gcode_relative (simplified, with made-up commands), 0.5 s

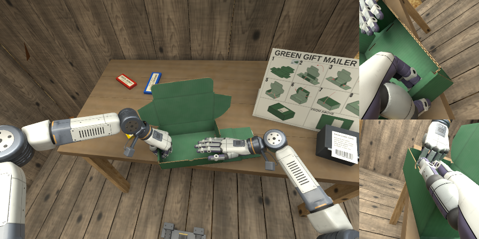R 494 -214 833, -21 47 -86, 23 88 42, 29, tips 55 104 74, 27 143 97, 5 153 102, -18 144 97, -40 124 84. L 519 12 838, -1 14 -99, 0 99 14, 3, tips 16 -33 124, 22 -52 125, 7 -50 124, -10 -44 57, -22 -42 51. Base. Camera 181 -159 1533, 59 13 -80, 8 -99 -10

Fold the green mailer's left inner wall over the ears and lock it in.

T1 G91 G1 X0.1 Y0.0 Z0.3 A0.1 B-0.2 C0.0 S29.2
T1 M100 (little) 0.4 -2.4 1.1
T2 G91 G1 X-0.3 Y0.9 Z-13.0 A-10.5 B-0.1 C0.1 S0.0
T2 M100 (index) -0.3 -1.4 0.8
T2 M100 (middle) 0.7 -1.1 1.8
T2 M100 (ring) 0.0 0.1 -1.2
